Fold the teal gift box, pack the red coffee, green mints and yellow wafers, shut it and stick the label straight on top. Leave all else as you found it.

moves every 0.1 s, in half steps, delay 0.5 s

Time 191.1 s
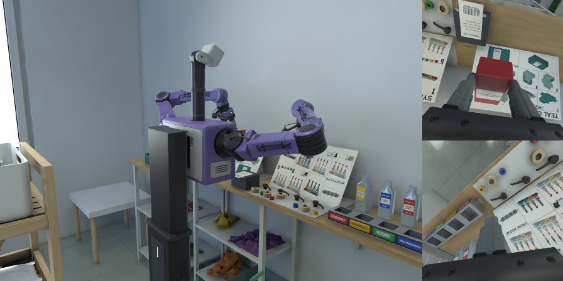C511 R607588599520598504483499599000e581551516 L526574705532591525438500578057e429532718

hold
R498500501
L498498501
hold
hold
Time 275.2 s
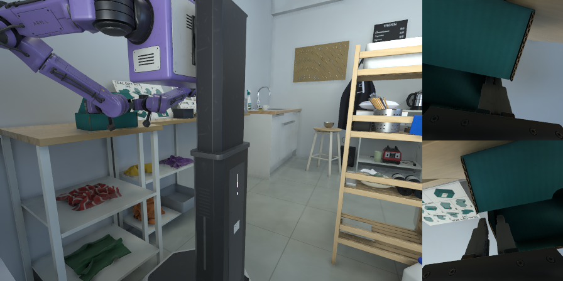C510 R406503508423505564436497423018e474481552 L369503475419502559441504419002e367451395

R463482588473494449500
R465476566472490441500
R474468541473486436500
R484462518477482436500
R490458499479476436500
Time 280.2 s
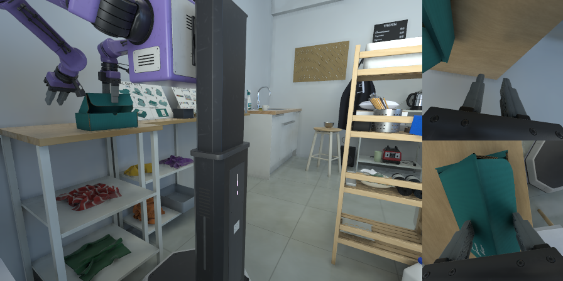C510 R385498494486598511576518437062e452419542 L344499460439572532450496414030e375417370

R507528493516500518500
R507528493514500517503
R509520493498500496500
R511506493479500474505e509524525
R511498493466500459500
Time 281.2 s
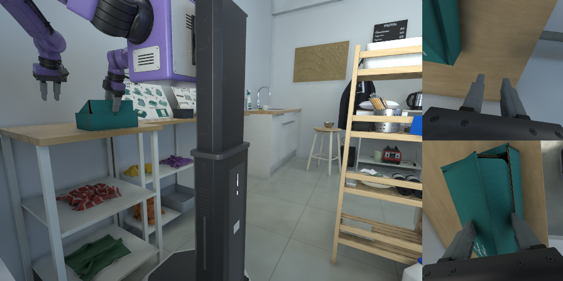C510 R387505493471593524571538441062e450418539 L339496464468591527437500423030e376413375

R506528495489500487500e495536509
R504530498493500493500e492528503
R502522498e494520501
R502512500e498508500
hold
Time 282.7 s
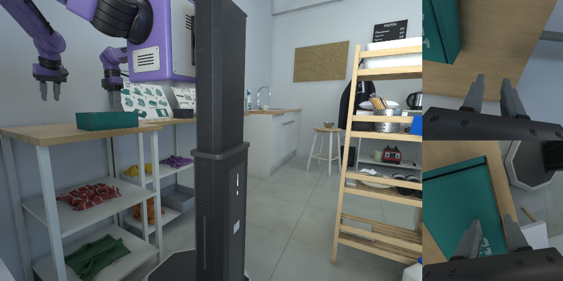C510 R392503492503600493572493430030e452425545 L339496464468591527437500423030e376412375

R554458573429584459500
R551458581429582459500
R546458592429582457500
R542460598429580457500
R543460604427580457500
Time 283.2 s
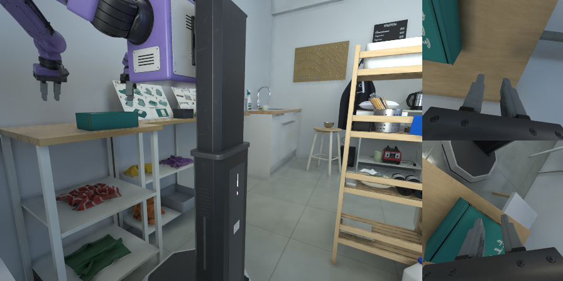C510 R407492506506579439507439421030e481431565 L339496464468591527437500423030e376412375

R541462610427578457500
R544466618425574455500
R547472626421570458500
R550480634419566458500
R552486639418564460500
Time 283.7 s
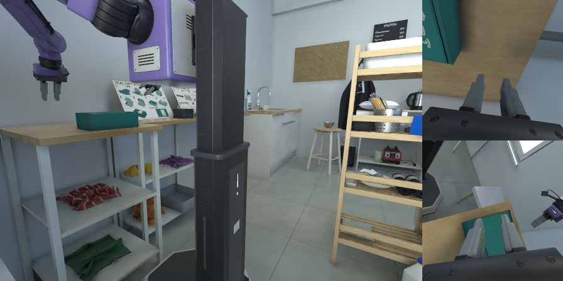C510 R416484524479543412451418471030e506438570 L339496464468591527437500423030e376412375

R557490645414560463500
R559496649412558467500
R562502651412556469500
R562506651413554471500
R563510648411552475500e536502476
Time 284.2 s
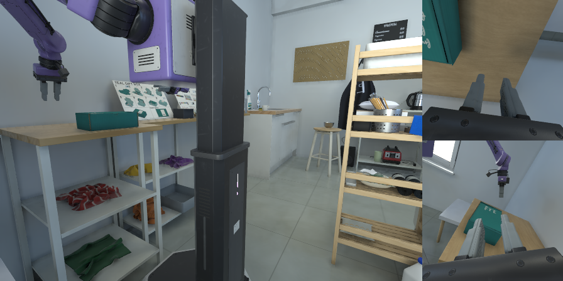C510 R427477552438506422432447550030e531445564 L339496464468591527437500423030e376412375

R565516646410552481500e530494479
R565522642410550489500e520496484
R564526638411548495500
R564532634412548501500
R566536632412548505500
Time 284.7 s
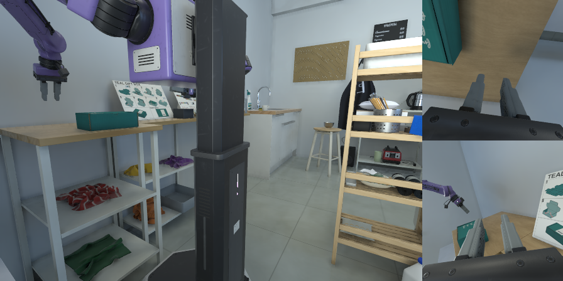C510 R441478589407484466463521591030e546448556 L339496464468591527437500423030e376412375

R568540630412550509500
R567542628414550509500
R569546626414550509500
R566544616418546508500
R546532580442532506500
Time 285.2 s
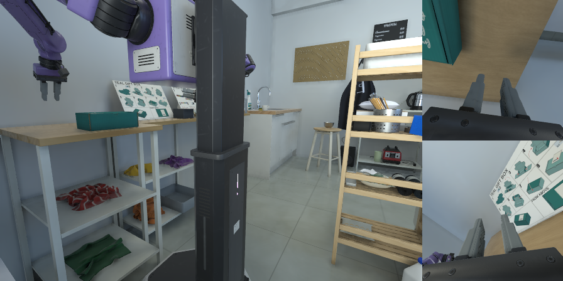C510 R455483617402481510493574566030e549448554 L339496464468591527437500423030e376412375

hold
R505504512492506501500
hold
hold
R490544505
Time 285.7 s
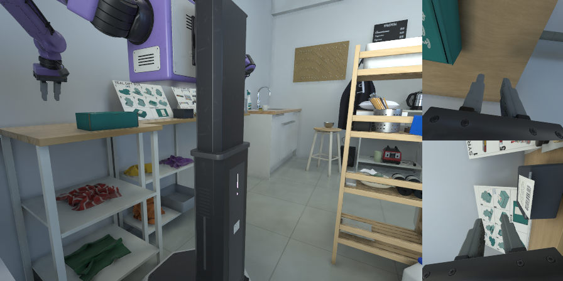C510 R470494646416498554500600504030e548448554 L339496464468591527437500423030e376412375

R481584510
R470592517500498500500
R464568526
R457536529
R456516527
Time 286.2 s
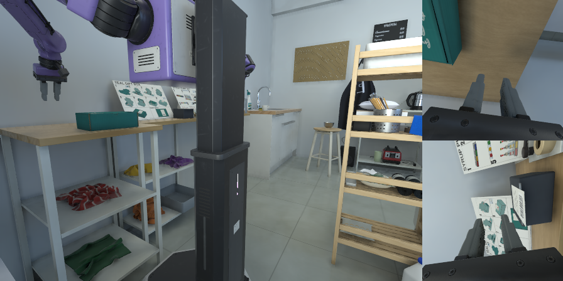C510 R471494648417500556500600500030e548448554 L339496464468591527437500423030e376412375

R470504517
hold
hold
R500500502500500500470
hold
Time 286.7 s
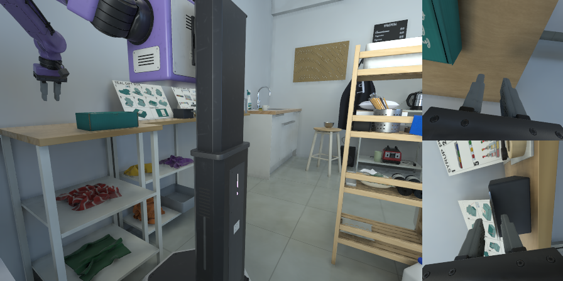C510 R464510652417500555500600500030e529450565 L339496464468591527437500423030e376412375

hold
hold
hold
hold
hold
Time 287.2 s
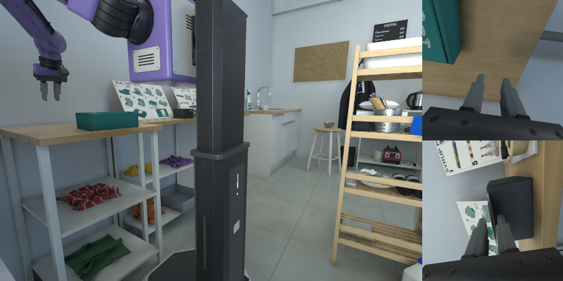C510 R461510654417500555500600500003e523451567 L339496464468591527437500423030e376412375

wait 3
R506486495
R513470489
R522458476
R526454459500500500500
R516458436e609502443
R499464416500500500500e602506437
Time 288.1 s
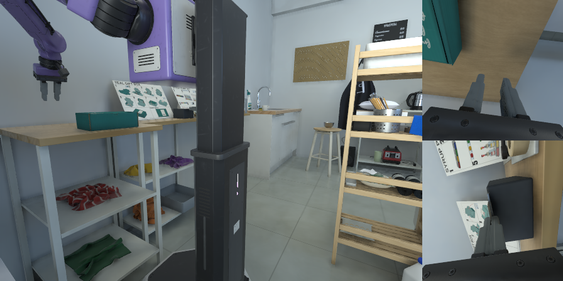C510 R461510654417500555500600500000e524451566 L339496464468591527437500423030e376412375

R475474396502500500500e582508439
R454484382502502500500e563512447
R439490374e548514455
R432498368e533516467
R432500366500500500500e522514476
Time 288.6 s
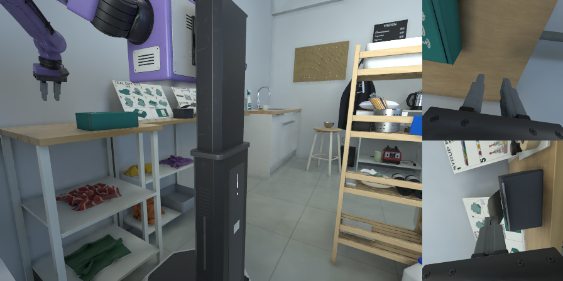C510 R465502647417500556500600499000e540449559 L340496464468591527437500423030e376412375

R430500366
R430500368500502500500
R430500368
R430500368500502500500e467506532
R432500370e445494552
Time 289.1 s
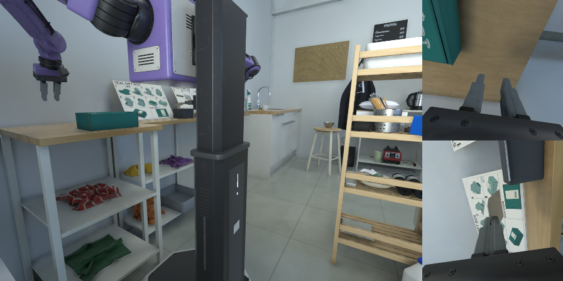C510 R454499618418500558500600500000e556452547 L339496464468591527437500423030e376412375

R437502378
R445502391500502500500e373452591
R452502406e346438590
R458502420
R462500427
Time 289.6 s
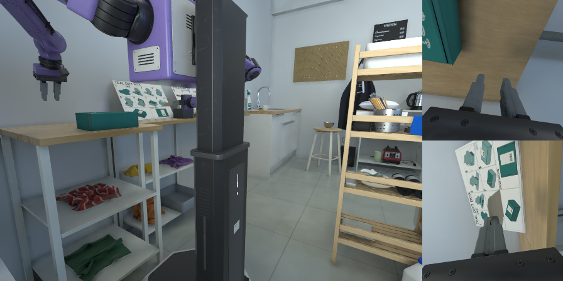C510 R439499591419500559500600500000e554454548 L339496464468591527437500423030e376412375

R465500433500500500500e420520520 Le500500498
R467500435e458552504
R467500437500502500500e483576496
R470500439e493584489
R468500439e488584485
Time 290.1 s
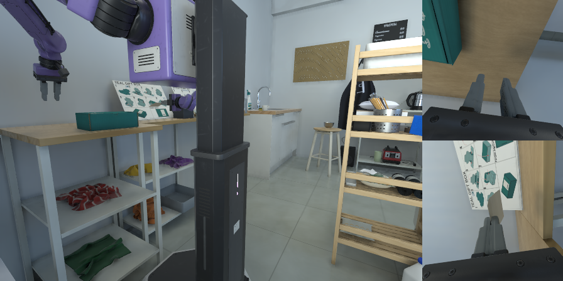C510 R426499565420500560500600500000e522445567 L339496464468591527437500423030e376412375

R465498435e482584480
R455498414500502500500e463606468
R445500391e441628450
R437502374e424638429
R432500368500502502500e426640405
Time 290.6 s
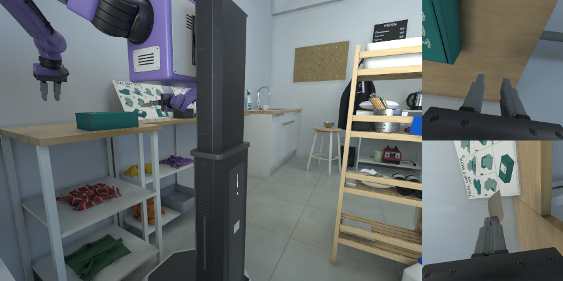C510 R419499550421500561500600500000e515460567 L339496464468591527437500423030e376412375

R432498366e434634382
R434500368500502500500e444622361
R434500368500502500500e450602346
R439500376e458578347
R457498412e473546392
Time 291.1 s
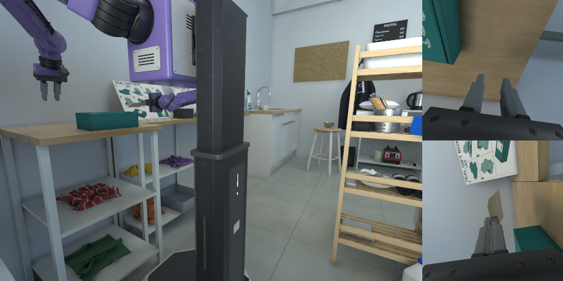C510 R408499531421500562501600500000e505482558 L339496464467591527437500423030e376412375

hold
hold
R500500500
hold
R500502498
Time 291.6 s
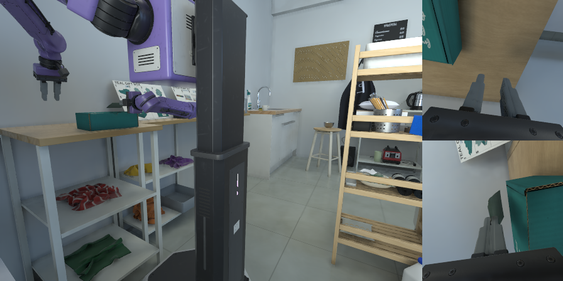C510 R393499501423501564500600500000e492508527 L339496464468591527437500423030e376412375

R498518498498498496500
R498536500495498492500e515504492
R498544502491498487500e524510479
R500540500486498485500e527512471
R500524500489498489500e520510478
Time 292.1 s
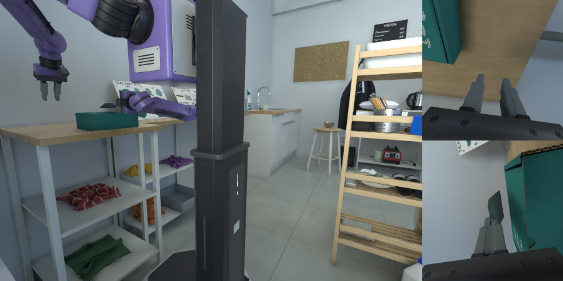C510 R391499496423500564500600500000e491511520 L339496464468591527437500423030e376413375

R502510498495500494510e509504489
R500500500500500498509e502500498
R500496500 L505500508498500500500
L533508545493500493500
R502498500 L561514588488500485500
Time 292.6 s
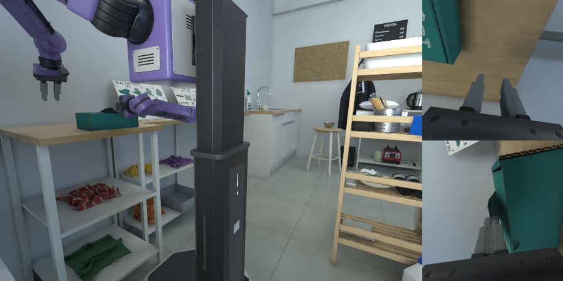C510 R390506496422509562507600495000e494512518 L339496464468591527437500423030e376412375

R512498495500500502500 L583516620484500482500e494490641
R521498488 L592518631482500480500e501504649
R528498481502500504500 L594518631484502480500e511518648
R530494483504500504500 L593518627484502478500e521528645
R542482516505500506500 L591516625484500478500e531540642
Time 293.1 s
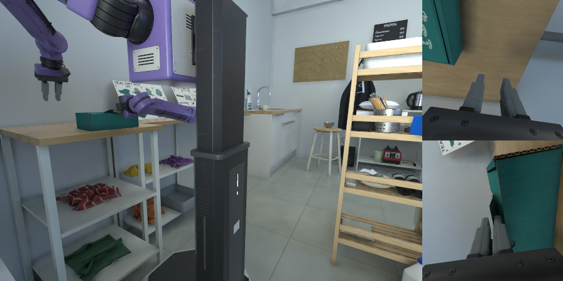C510 R390507495422512562509599493008e495513516 L342497468470592525437500423030e375410384

R554468557504500504518 L587518620486500479500e538548633
R560464592502500504500 L561530584491500487500e529546591
R557464605502500504523 L530542541
R549466610 L505544508
R543468608502502502517 L495540494
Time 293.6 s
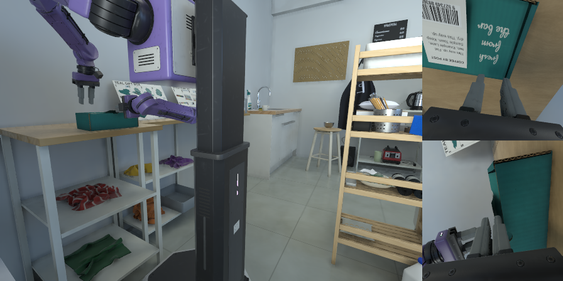C510 R395506493422510562508600494008e498513515 L361501494484598513437499423030e376412411

R541470610 L496524496
R541474608 L498508500
R528484578500500502500 L500486500
R512492537 L504466498
L526460475e497464474
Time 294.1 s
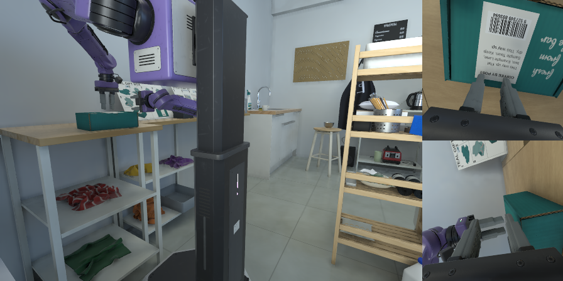C510 R408498514422506562505600496058e515503536 L373509511493600505437500423030e382422431

L550474455
L546500459
R502500500 L524522479
L506536495
L500538500
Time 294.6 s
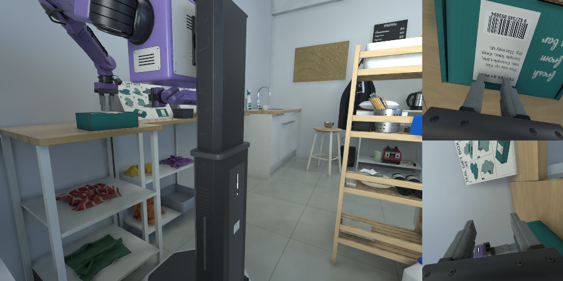C510 R414495531422505562504600497060e525492547 L373508511493600505437500423030e382421430

L500524500
L500506498
L500484498
L506464495e499484486
L530458475e499466472
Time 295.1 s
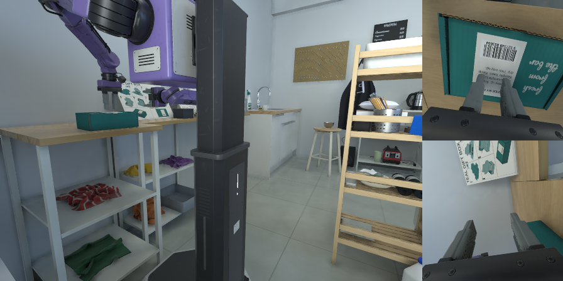C510 R415494531422505562504600497060e525492547 L380508505493600506437500423030e381416426

L556474454e503458468
L552502457e504472479
L528522477e500496496
L507536493
L498538500
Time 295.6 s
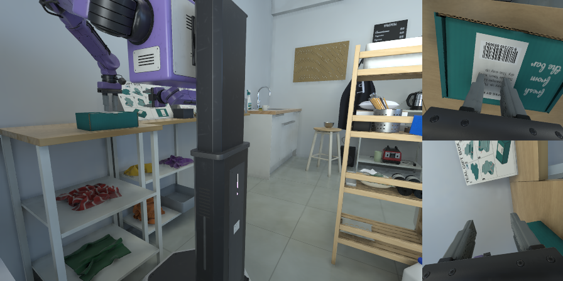C510 R414494531422505562504600497060e525492547 L380507504493600506437500423030e381414425

L500526500
L500506500
L502482498
L498456496500500500530
L482426486502500502500e500466460
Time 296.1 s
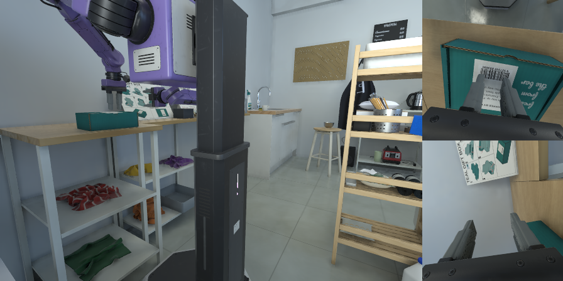C510 R414494531422505562504600497060e525491547 L388509498493600506437500423030e381412423

L465414469502500504500e494462436
L436424442505500508500e485466409
R500498498 L411442419507500509500
L394458406509500511500
L390464403509500511500e485496373
